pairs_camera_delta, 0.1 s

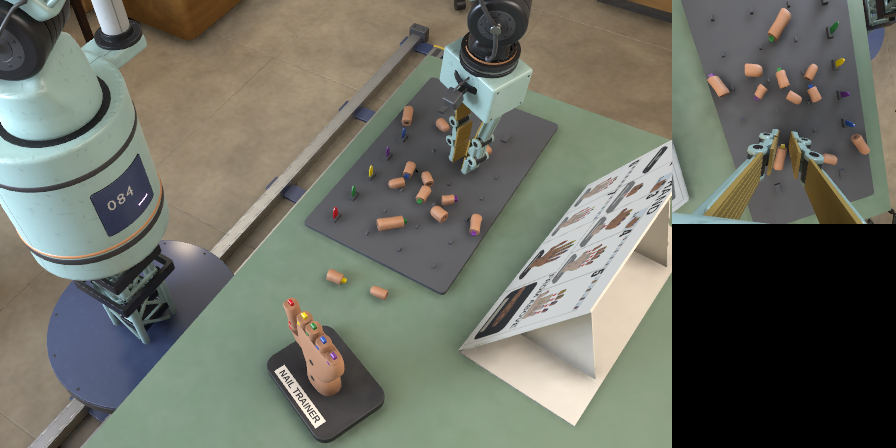R 234 -125 1285, 0 54 84, -57 -69 45, 22. Base. Camera 968, -5 -63 -78

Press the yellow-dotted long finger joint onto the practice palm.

position x=+0 y=+1 z=+1 rotation rx=+0.0 ry=+0.2 rz=-0.1
